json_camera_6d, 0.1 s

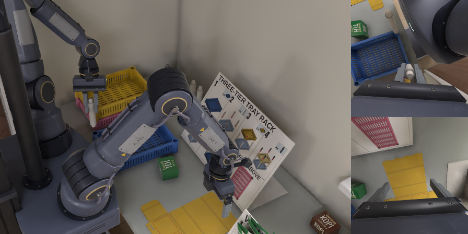R 126 260 1414, -4 75 66, 42 62 -67, 110. L -299 -28 1599, -1 93 37, -100 3 -9, 22. Base. Camera 1238, 4 -74 -67
{"right": {"position": [0.126, 0.260, 1.414], "rotation": [0.907, -0.252, 0.338, 0.419, 0.616, -0.667], "gripper": 0.110}, "left": {"position": [-0.299, -0.028, 1.599], "rotation": [0.095, 0.371, -0.924, -0.995, 0.027, -0.091], "gripper": 0.022}, "base": [0.000, 0.000, 0.000]}

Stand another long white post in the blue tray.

{"right": {"position": [0.126, 0.260, 1.414], "rotation": [0.907, -0.252, 0.338, 0.419, 0.616, -0.667], "gripper": 0.110}, "left": {"position": [-0.299, -0.021, 1.607], "rotation": [0.095, 0.371, -0.924, -0.995, 0.028, -0.092], "gripper": 0.000}, "base": [0.000, 0.000, 0.000]}
